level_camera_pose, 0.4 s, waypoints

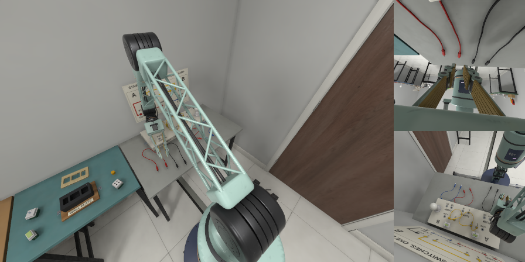R -229 744 542, 34 62 -71, 90 1 44, 26. Base. Camera 1631, 0 69 72, 100 0 0
R443686386534562429590501544026 B500500500

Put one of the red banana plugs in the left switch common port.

R443701381533562429590500543026
